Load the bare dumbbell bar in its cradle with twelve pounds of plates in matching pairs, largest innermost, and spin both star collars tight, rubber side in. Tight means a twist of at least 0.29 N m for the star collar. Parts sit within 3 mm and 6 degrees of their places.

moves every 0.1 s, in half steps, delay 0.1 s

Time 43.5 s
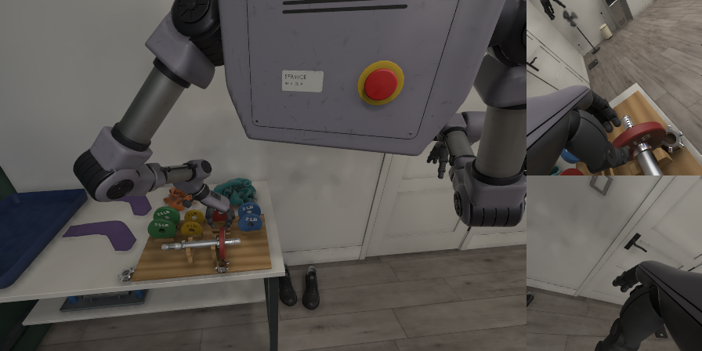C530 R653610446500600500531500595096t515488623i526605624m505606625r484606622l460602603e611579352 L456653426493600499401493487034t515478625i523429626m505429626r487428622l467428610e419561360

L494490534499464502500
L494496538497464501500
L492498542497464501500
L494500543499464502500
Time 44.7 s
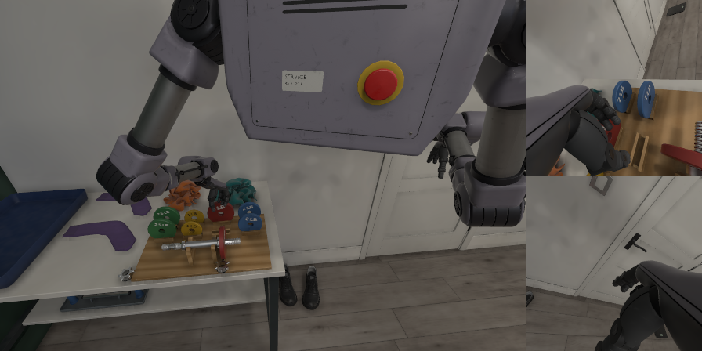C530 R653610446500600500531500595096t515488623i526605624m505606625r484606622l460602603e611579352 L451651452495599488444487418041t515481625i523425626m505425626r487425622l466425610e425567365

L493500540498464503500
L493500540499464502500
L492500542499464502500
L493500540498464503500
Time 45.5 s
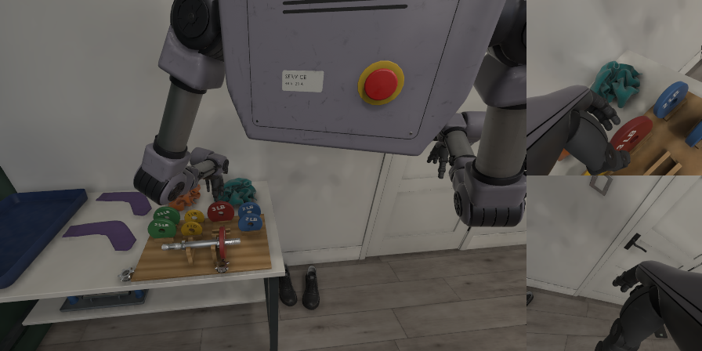C530 R653610446500600500531500595096t515488623i526605624m505606625r484606622l460602603e611579352 L448651469500598482495482402041t515481625i523425626m505425626r487425622l466425610e437575375

L498510524501478503500
L498520511499490502500
L500520504
hold
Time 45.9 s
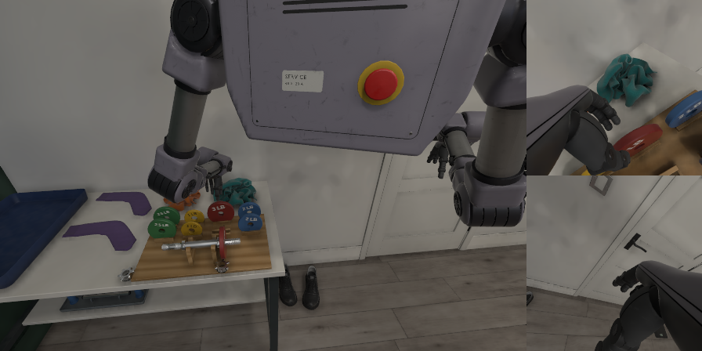C530 R653610446500600500531500595096t515488623i526605624m505606625r484606622l460602603e611579352 L447654473502598482509482402041t515481625i523425626m505425626r487425622l466425610e442577380

hold
hold
hold
L500520500t500494500i500505500m500504500r500504500l500502500
L500540500i499506500m500506500r501506500l501504500
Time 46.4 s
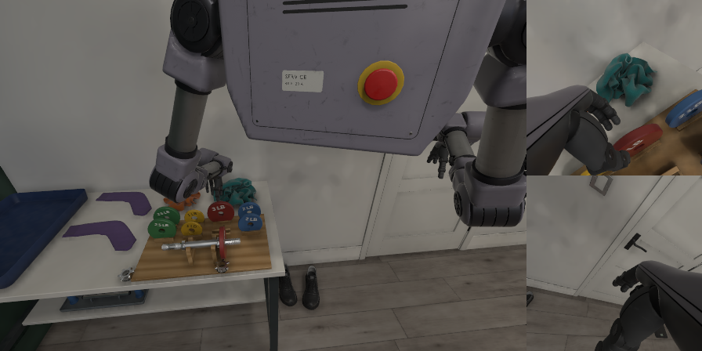C530 R653610446500600500531500595096t515488623i526605624m505606625r484606622l460602603e611579352 L447655474502598482509482402041t515481625i523425626m505425626r487425622l466425610e443578381

L501548498
L500544500t501490498i500505499m500503499l501504500
L500542500t500499500i500501500m500501500
L502536501t500499500i500502500m500502500r500502500l500501500
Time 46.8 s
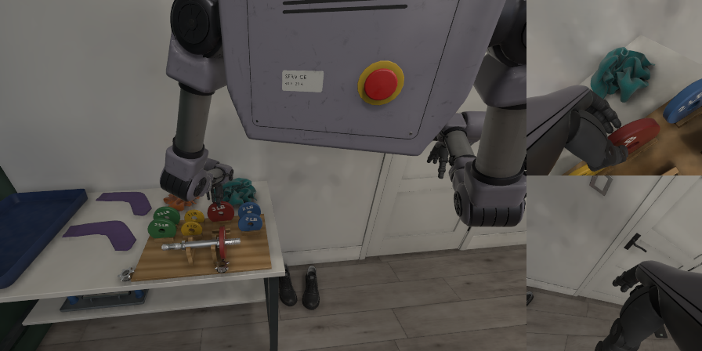C530 R653610446500600500531500595096t515488623i526605624m505606625r484606622l460602603e611579352 L447665473502598482509482402025t515471624i522433625m505432625r487431622l467429610e448579384

L500522500t500498500i500505500m500505500r501506500l501503500
Lt500496500m500505500l501505500
L498502499t500496500i499506500m500505500r501506500l501506500
Lt500496500i500505500m500505500r501506500l501506500
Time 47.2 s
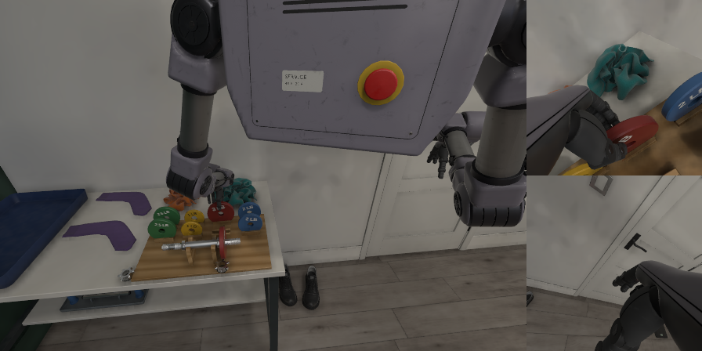C530 R653610446500600500531500595096t515488623i526605624m505606625r484606622l460602603e611579352 L447669474502598482509482402018t515470624i522437625m505436625r488437622l468434610e451580386

L500502500t500501500i500505500m500505500r501506500l501506500
Li500500499m500503500r500504499l501506500
Lt501485495i499507497m500503498r500503499l501506500
Lt503470488i499513495m500505497r500504499
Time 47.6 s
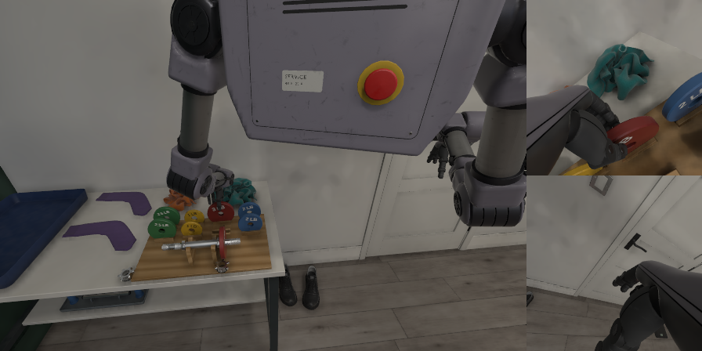C530 R653610446500600500531500595096t515488623i526605624m505606625r484606622l460602603e611579352 L447669474502598482509482402016t515471625i522440625m505440626r488441622l469441610e451580386

Lt505461482i498519493m500508496r500505498
Lt505464483m500509496r500506497
Li498519492r501507497
Lr500506498
hold
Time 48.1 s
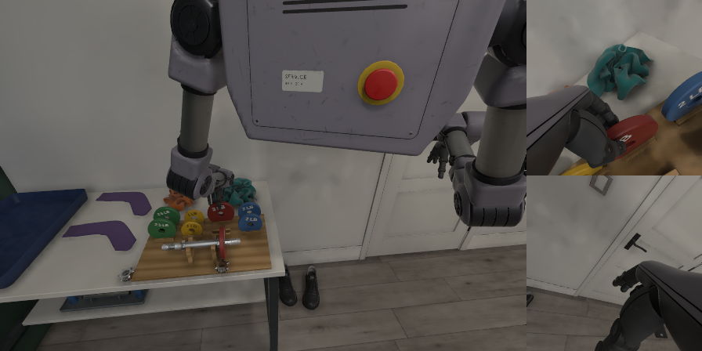C530 R653610446500600500531500595096t515488623i526605624m505606625r484606622l460602603e611579352 L447669474502598482509482402012t515467624i522440625m505440625r488441622l470444610e451580386

L501502498
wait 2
L501500498500500500500
L501496498502500501500
L501490498504500500500
L501482498507500500500
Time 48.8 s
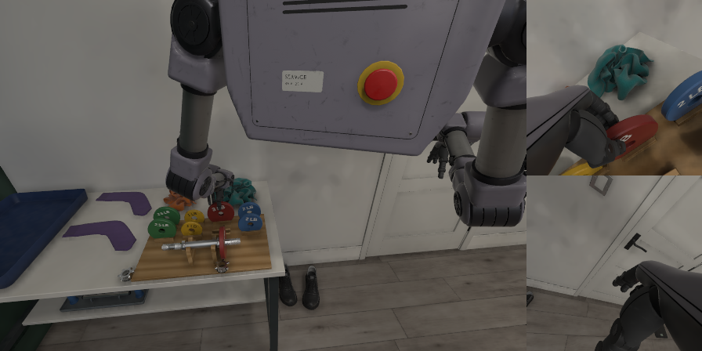C530 R653610446500600500531500595096t515488623i526605624m505606625r484606622l460602603e611579352 L447669473501599483509483402012t515467624i522440625m505440625r488440622l470444610e451580385

L499472502509500501500
L499462506512498503500
L499452506513494501500
L499434502512490500500i498521491m500510495r501508497
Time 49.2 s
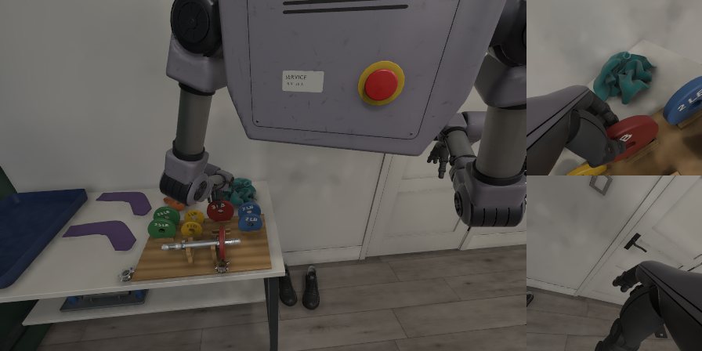C530 R653610446500600500531500595096t515488623i526605624m505606625r484606622l460602603e611579352 L447665473501600491510491401012t515466624i522440626m505440625r488440622l470444610e449580381

L498422503506484501500
L498422503502478501500
L492428498500472500500
L480434486500470500500
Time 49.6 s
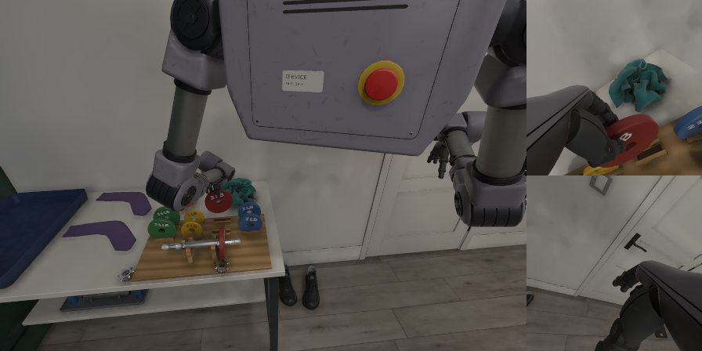C530 R653610446500600500531500595096t515488623i526605624m505606625r484606622l460602603e611579352 L447650473501600495524495403011t516466624i522440626m505440625r488441622l470444610e444578374

L463450469500466500500
L448468454500464500500
L438484440500466500500
L431492436500466500500
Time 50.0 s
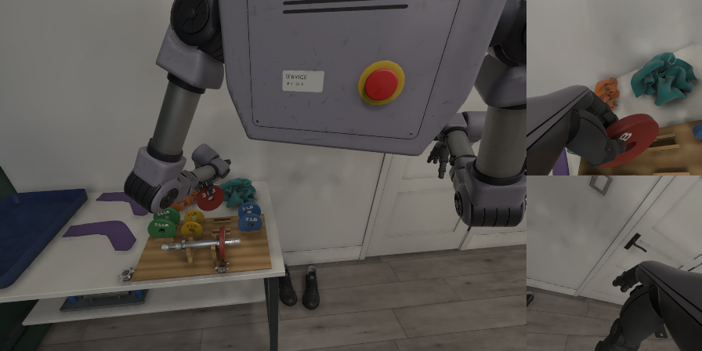C530 R653610446500600500531500595096t515488623i526605624m505606625r484606622l460602603e611579352 L439643464503600496548495412011t516466624i522439626m505440625r488442622l470444610e436574367

L427494434499464502500
L427492434499462502500
L430492434500462500500t503467484m500509496
L432494435500464500500
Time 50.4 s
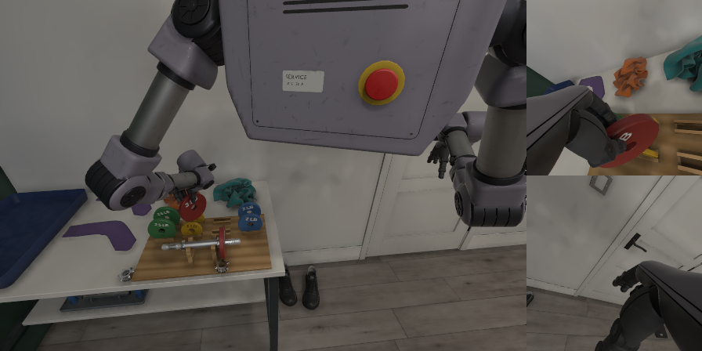C530 R653610446500600500531500595096t515488623i526605624m505606625r484606622l460602603e611579352 L423643449503600496570495429011t516466624i522439626m505440625r488442622l470444610e424565358

L428494433500464500500
L427492434499464502500
L426492432499462502500
L428494433500462500500
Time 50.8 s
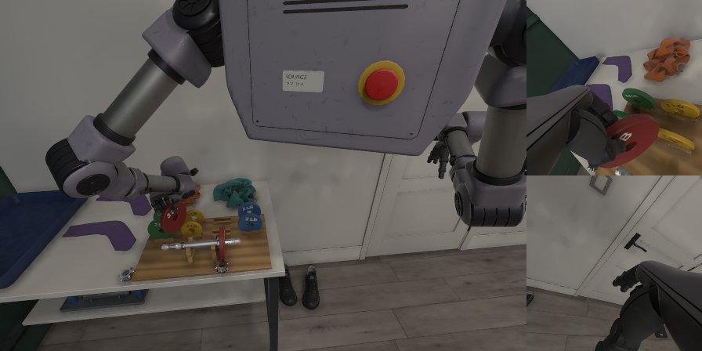C530 R653610446500600500531500595096t515488623i526605624m505606625r484606622l460602603e611579352 L408643434504600498587495451011t516466624i522439626m505440625r488442622l470444610e413553353

L432498435500464500500
L438504443497464501500
L454524459497464501500
L468546475499464502500
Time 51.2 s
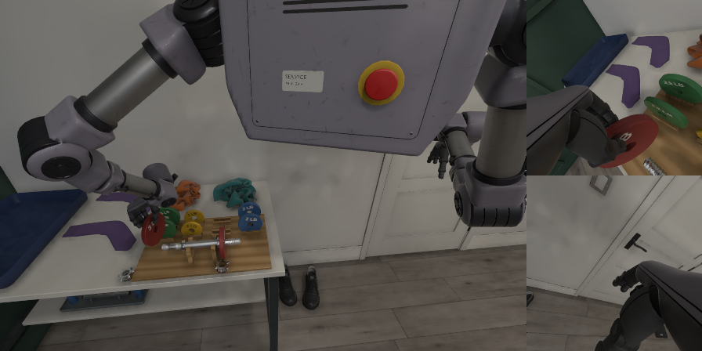C530 R653610446500600500531500595096t515488623i526605624m505606625r484606622l460602603e611579352 L395645420505600498597495476011t516466624i522440626m505440625r488442622l470444610e406543352

L485560486500468500500
L497560498500474500500
L503552502499480502500
L510540503499486502500
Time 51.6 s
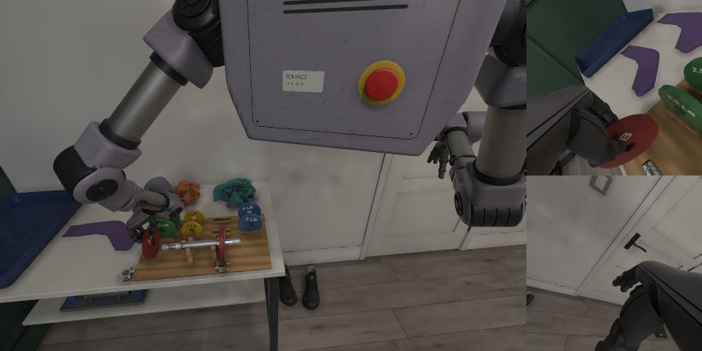C530 R653610446500600500531500595096t515488623i526605624m505606625r484606622l460602603e611579352 L392659417506600499600494499011t516466624i522439626m505440625r488442622l470444610e416556353

L511524502
L510512503
L505502503
hold
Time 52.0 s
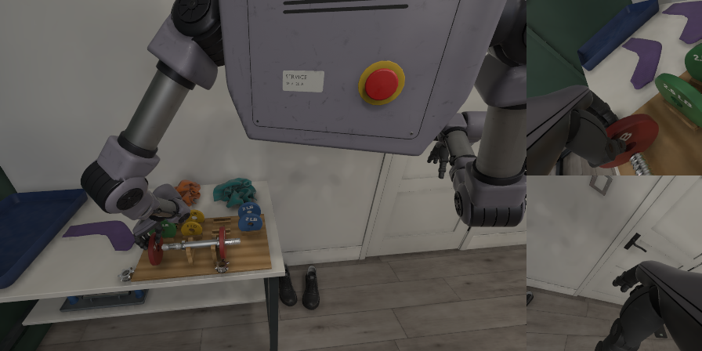C530 R653610446500600500531500595096t515488623i526605624m505606625r484606622l460602603e611579352 L395665418505600499600495503011t516466624i522440626m505440625r488442622l470444610e424564355

hold
hold
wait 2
L495490504
L493488505
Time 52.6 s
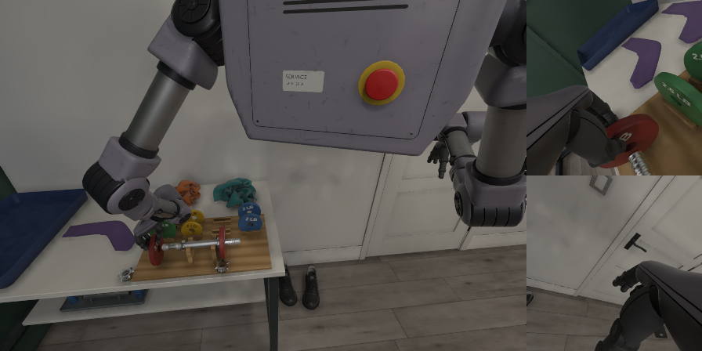C530 R653610446500600500531500595096t515488623i526605624m505606625r484606622l460602603e611579352 L395666418505600499600495503011t516466624i522440626m505440625r488442622l470444610e425565355

hold
hold
hold
L503492502t502467484i498522490
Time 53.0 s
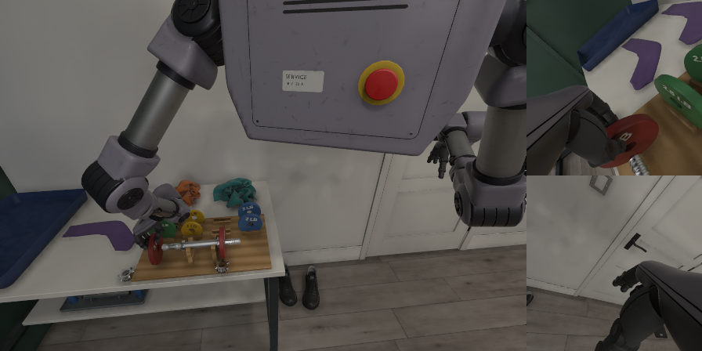C530 R653610446500600500531500595096t515488623i526605624m505606625r484606622l460602603e611579352 L394665418505600499600495503011t516466624i522440626m505440625r488442622l470444610e424564355

L506492501500502500500
L510492503501504498500
L512490503
L512490503
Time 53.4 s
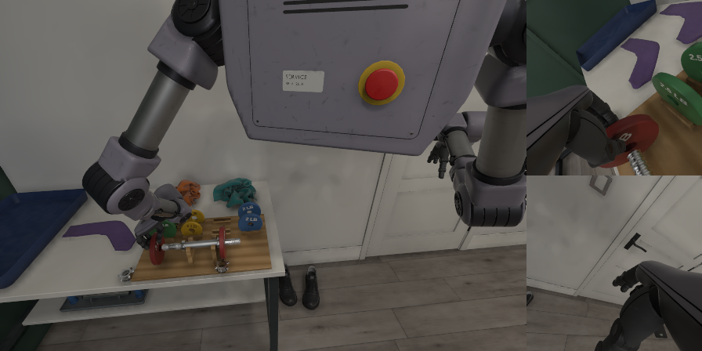C530 R653610446500600500531500595096t515488623i526605624m505606625r484606622l460602603e611579352 L396665418506600499600494502011t515466624i522440626m505440625r488442622l470444610e425565355

L512492503
L512492503
L510492503
L505492503
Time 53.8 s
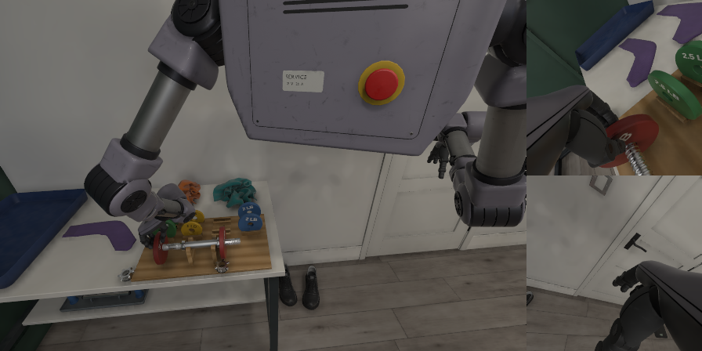C530 R653610446500600500531500595096t515488623i526605624m505606625r484606622l460602603e611579352 L399665418506600499600494501011t515466624i522440626m505440625r488442622l470444610e426565354

hold
hold
hold
L517490503
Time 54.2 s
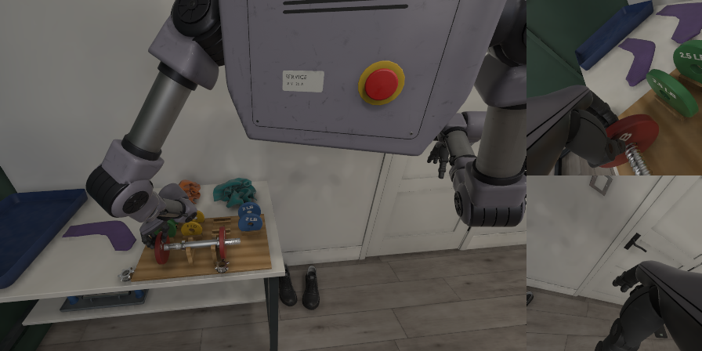C530 R653610446500600500531500595096t515488623i526605624m505606625r484606622l460602603e611579352 L400665419506600499600494501011t515466624i522440626m505440625r488442622l470444610e427566354

L535490504
L545492506
L545492506
L544490505500498500500
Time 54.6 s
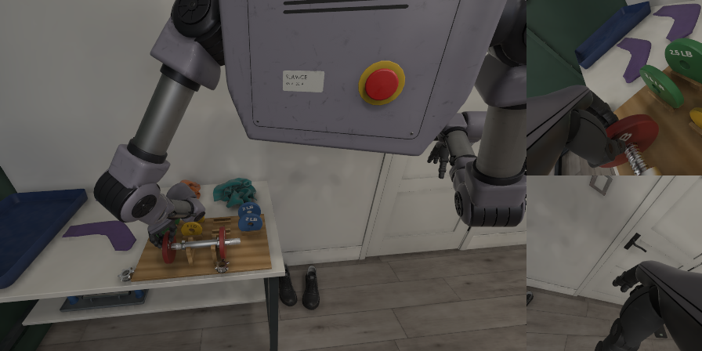C530 R653610446500600500531500595096t515488623i526605624m505606625r484606622l460602603e611579352 L408665419506600499600494501011t515466624i522440626m505440625r488442622l470444610e430568353

L541490505
L530492504
L519500504t502475490i499517493m500507497r500506498
L510500503t500491497i500506498m500502499r500502499
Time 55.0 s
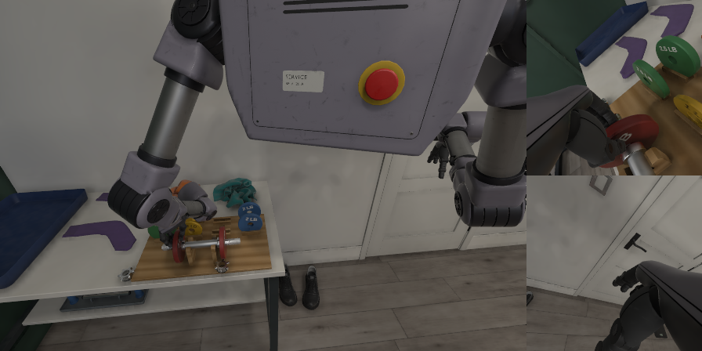C530 R653610446500600500531500595096t515488623i526605624m505606625r484606622l460602603e611579352 L416665420506600499600494502011t515466624i522440626m505440625r488442622l470444610e437571352

Lt500501500i500499500m500499500r500499500
L503496499500500500500l500499500
Lt500501500m500499500r500499500l500498500
L501498498i500500499
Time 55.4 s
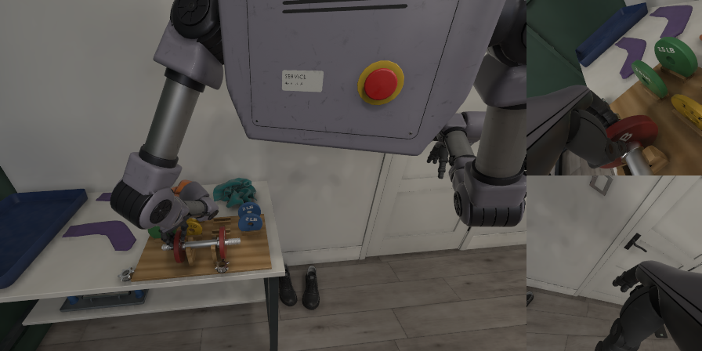C530 R653610446500600500531500595096t515488623i526605624m505606625r484606622l460602603e611579352 L417665420505600499600495502016t515468624i522437626m505438625r488440622l470444610e438572352

Lt500503500i500498500m500497500r500497500l499496500
L500498500t500505500i500496500m500495500r499493499l499494500
Lt500504500i500496499r499495499
Li500498499m500499499l499494500
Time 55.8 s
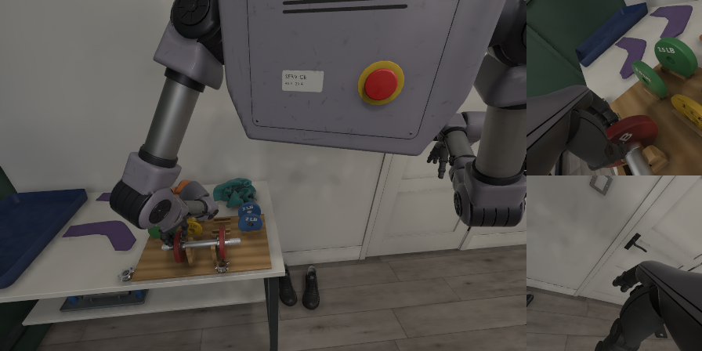C530 R653610446500600500531500595096t515488623i526605624m505606625r484606622l460602603e611579352 L417665420505600499600495502023t515471624i522434626m505434625r488435622l469438610e438572352

Li500500499m500501500l499495500
Li500501500
hold
L501502498
hold
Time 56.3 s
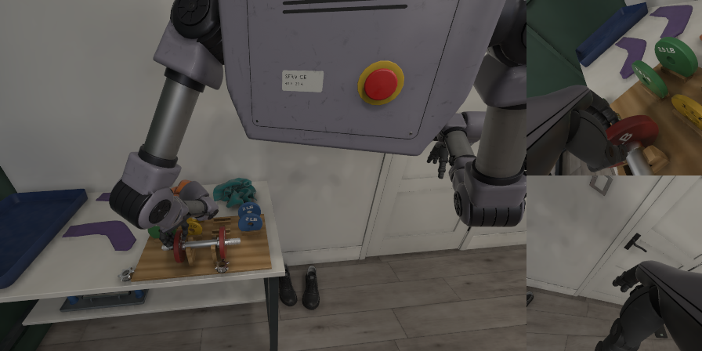C530 R653610446500600500531500595096t515488623i526605624m505606625r484606622l460602603e611579352 L417665420505600499600495502024t515473624i522434625m505434625r487434621l468433610e437572352

L503500499
hold
hold
hold
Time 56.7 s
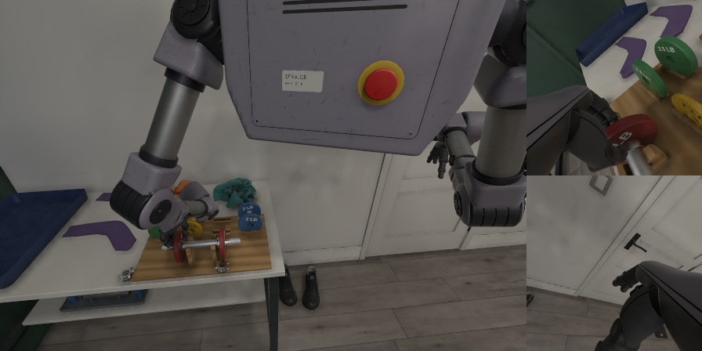C530 R653610446500600500531500595096t515488623i526605624m505606625r484606622l460602603e611579352 L417665420505600499600495502024t515473624i522434625m505434625r487434621l468433610e438572351

L500470500t500504501i500496501m500496500r500496500l499497500
L500440500500502500500t500502501i500497501m500497500r500497500l500498500
L507436504500512500500t500505500i500495500m500494500r500495500l499495500
L519448511500526500500t500505500i500495500m500495500r500495500l499495500
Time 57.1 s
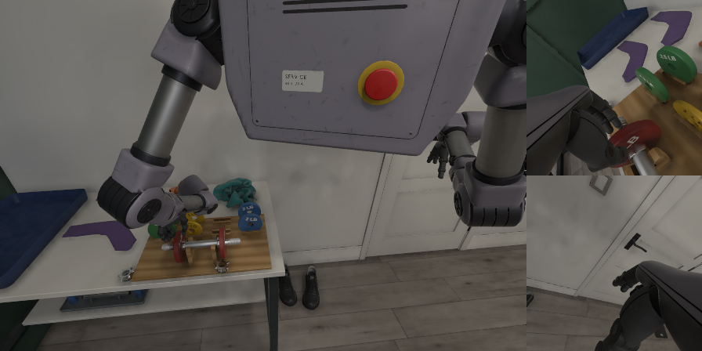C530 R653610446500600500531500595096t515488623i526605624m505606625r484606622l460602603e611579352 L417657420505600500600495500029t515475625i522431626m505431625r487431621l467431610e434569349

L538472522498534499500
L555492530498536499500m500498500
L563500535499536497500
L563500535499538497500
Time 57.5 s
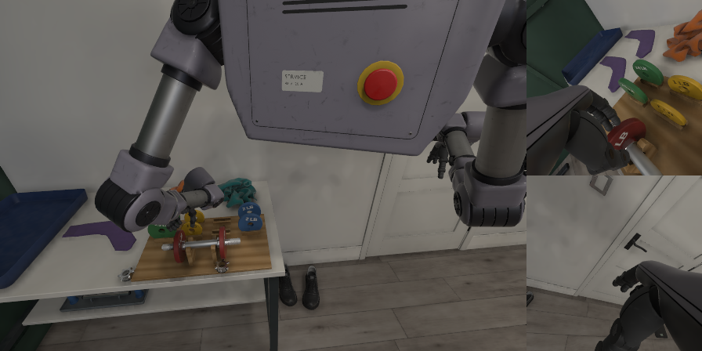C530 R653610446500600500531500595096t515488623i526605624m505606625r484606622l460602603e611579352 L427651425505600497597494475038t515480625i523427626m505427626r487426621l466426610e435568346

L559500534500536500500
L563502535501538498500
L564500533499538497500
L561500534499536497500
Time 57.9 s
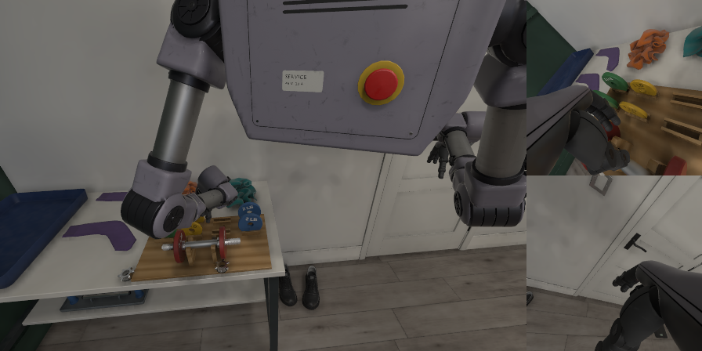C530 R653610446500600500531500595096t515488623i526605624m505606625r484606622l460602603e611579352 L440652433505600495586493449039t515480625i523427626m505426626r487426621l466426610e445573346

L561500534501536498500
L560500533499536497500
L561500534499538497500
L563500535499538497500
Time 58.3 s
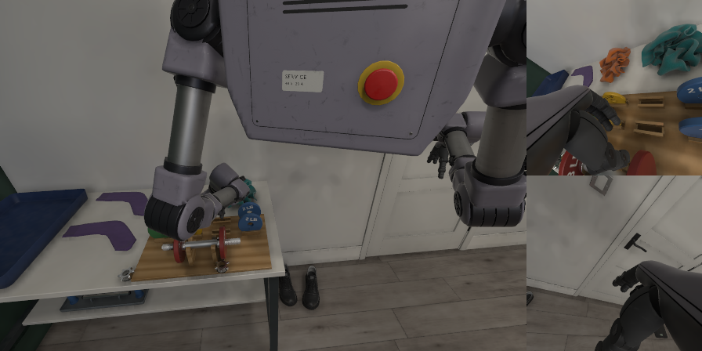C530 R653610446500600500531500595096t515488623i526605624m505606625r484606622l460602603e611579352 L453651441505600493568492427039t515480625i523427626m505426626r487426621l466426610e454577348

L561500534500536500500
L561500534500536500500
L561500534499536497500
L561500534499536497500
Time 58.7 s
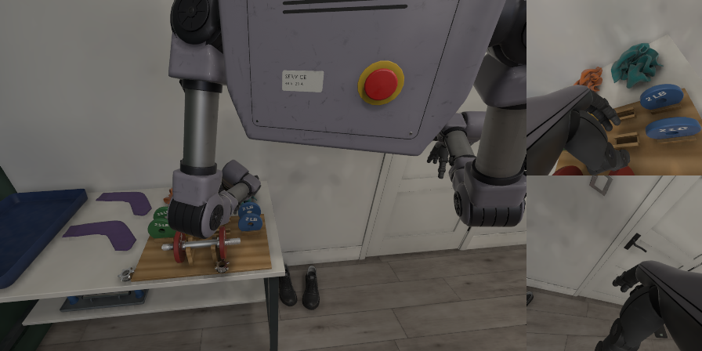C530 R653610446500600500531500595096t515488623i526605624m505606625r484606622l460602603e611579352 L467651448503600492545491411039t515480625i523427626m505426626r487426621l466426610e463580352

L561500534499538497500
L560502533499538497500
L541514524499534497500
L524528514499526497500
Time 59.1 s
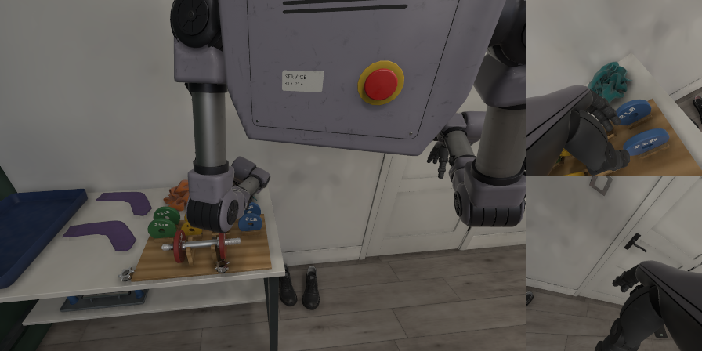C530 R653610446500600500531500595096t515488623i526605624m505606625r484606622l460602603e611579352 L480652456501600490518490402039t515480625i523427626m505426626r487426621l466426610e470582357

L508534502500516500500
L503530499
L501518498
hold
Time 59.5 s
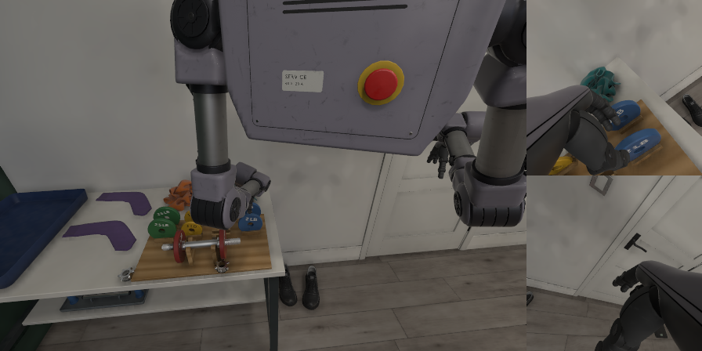C530 R653610446500600500531500595096t515488623i526605624m505606625r484606622l460602603e611579352 L482659456501599490508490401039t515480625i523427626m505426626r487426621l466426610e471583361

hold
L498518499t500497500i500503500m500502500r500501500
L498536499t500494500i499506500m500505500r500505500l501503500
L500542500m500505500
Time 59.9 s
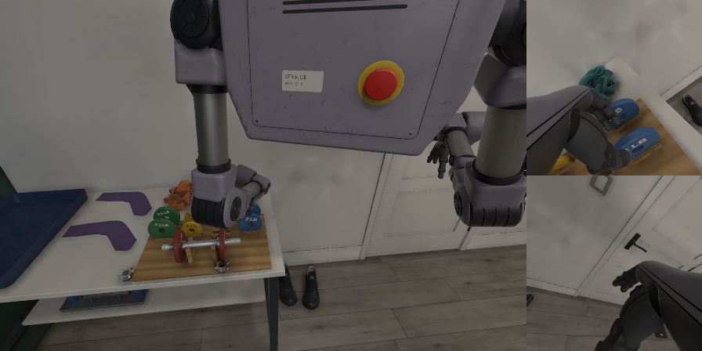C530 R653610446500600500531500595096t515488623i526605624m505606625r484606622l460602603e611579352 L482662456501599490509490401036t515478625i523428626m505427626r487427621l466426610e471583361

L500538500t500494499i500504499m500502499r500505500l501505500
L500534500t501485497i499508498m500504499
L500530500t500499500i500503500m500502500r500501500l500501500
L500520500t500499501i500503501m500504501r500503500l501503500
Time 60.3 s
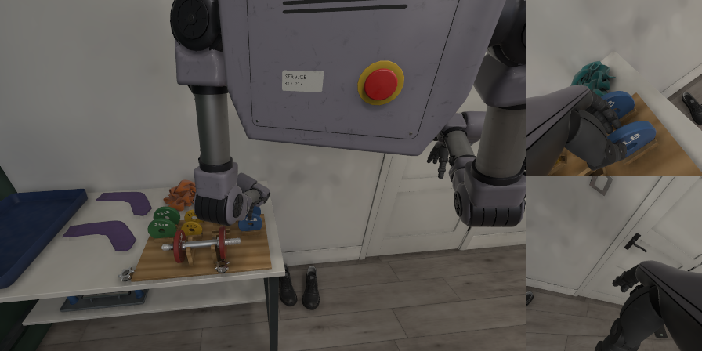C530 R653610446500600500531500595096t515488623i526605624m505606625r484606622l460602603e611579352 L482670456501599490509490401018t515467623i522436625m505433625r487432621l467431610e472584365

Lt500506501i500502501m500504501r500505500l501506500
L500502500i500505500m500505500
L500502500i499506500m500506500r500505500l501506499
Li499506500m500506500r500505500l501507499
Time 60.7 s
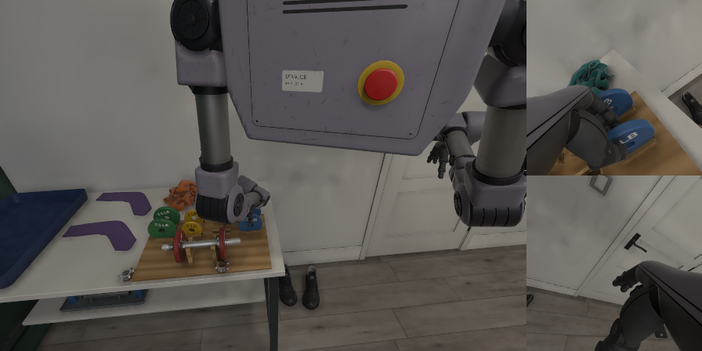C530 R653610446500600500531500595096t515488623i526605624m505606625r484606622l460602603e611579352 L482672456501600490509490401019t515472624i522439626m505438626r488437621l468436610e473584366

Li500501500m500506500r500505500l501506500
Li500499499m500506499r500505500
Lm500506499r500505500l501504500
Lt500494499i500505499m500502499r501506500l501506500
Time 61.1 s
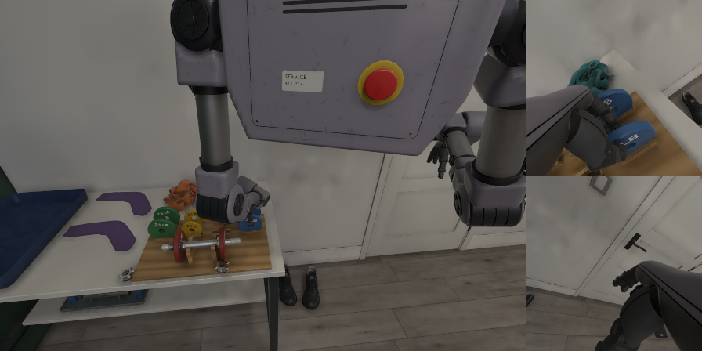C530 R653610446500600500531500595096t515488623i526605624m505606625r484606622l460602603e611579352 L482672457501600490509490401016t515473624i521441625m505443626r488443622l470443610e473584366

Lt501483495i499512497m500504497r501506500
Lt503470489i499518494m500508495r500504498
Lt504464484i498519491m500511494r501508497
Lm500510495
Lt505464484i498520491m500511495r501507497l500501500
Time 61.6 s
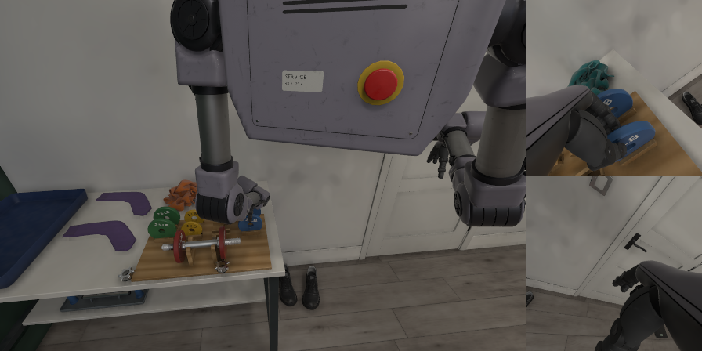C530 R653610446500600500531500595096t515488623i526605624m505606625r484606622l460602603e611579352 L482672457501600490508490401010t515470624i521445625m505445625r489445622l471448610e473584366

Lr501508496
Ll500501500
hold
L498500499
L499488497503498499500
L499474497506500501500
L500460496509504501500
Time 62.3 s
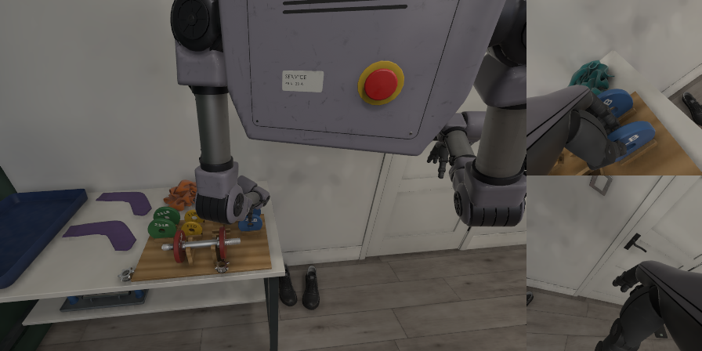C530 R653610446500600500531500595096t515488623i526605624m505606625r484606622l460602603e611579352 L482671456501600491509491401010t515469624i521445625m505445625r489445622l471449610e472584365

L501454494509510501500
L501468487506522501500
L500478484503532499500i498522490r500506497
L498484483501534498500
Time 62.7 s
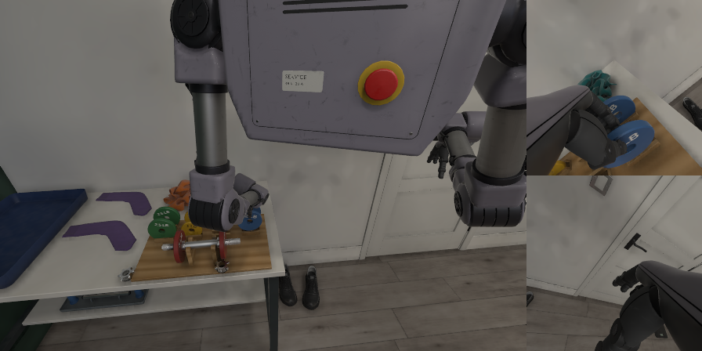C530 R653610446500600500531500595096t515488623i526605624m505606625r484606622l460602603e611579352 L482665454499600497499497400009t516469624i521444626m505445625r489447622l471449610e470583358

L497490482500536500500
L498496480500536500500
L500494479500536500500
L499492478498536499500
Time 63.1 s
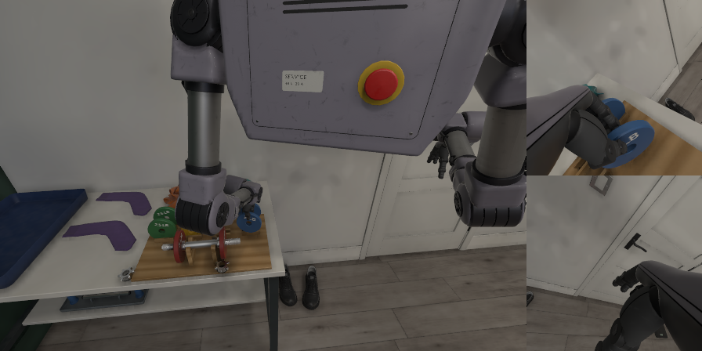C530 R653610446500600500531500595096t515488623i526605624m505606625r484606622l460602603e611579352 L481663449499600497473497404009t516469624i521444626m505445625r489447621l471449610e465581355

L499492478498534499500
L498492480500536500500
L499494478500536500500t503465483i498523488m500510495r500505498
L499494478500536500500
